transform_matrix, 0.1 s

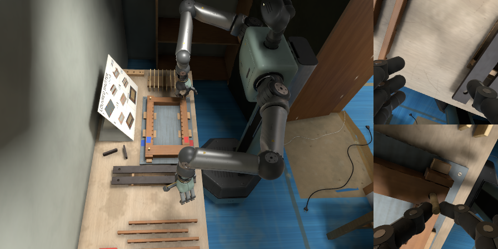R 407 -123 83, -10 -7 -99, -90 -42 12, 4, tips 0 -11 145, 23 78 145, 0 10 146, -23 78 145. L 454 505 135, 0 -1 -100, 36 -93 1, 72, tips 0 46 145, 23 -44 147, 0 -44 146, -23 -44 147. Base. Camera 565 969 1289, -11 -58 -81, -99 7 9
right matrix: 0.430 -0.898 -0.096 0.407 -0.903 -0.425 -0.068 -0.123 0.020 0.116 -0.993 0.083; gripper: 0.004; thumb: 0.000 -0.011 0.145; index: 0.023 0.078 0.145; middle: 0.000 0.010 0.146; ring: -0.023 0.078 0.145
left matrix: 0.931 0.364 -0.004 0.454 0.364 -0.931 -0.007 0.505 -0.006 0.005 -1.000 0.135; gripper: 0.072; thumb: 0.000 0.046 0.145; index: 0.023 -0.044 0.147; middle: 0.000 -0.044 0.146; ring: -0.023 -0.044 0.147
base: 0.000 0.000 0.000

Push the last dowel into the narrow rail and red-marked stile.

right matrix: 0.430 -0.898 -0.095 0.408 -0.903 -0.425 -0.068 -0.123 0.020 0.115 -0.993 0.077; gripper: 0.000; thumb: 0.000 0.001 0.139; middle: 0.000 -0.008 0.138; ring: -0.023 0.077 0.145
left thumb: 0.000 0.047 0.145; index: 0.023 -0.045 0.147; middle: 0.000 -0.044 0.147; ring: -0.023 -0.045 0.147
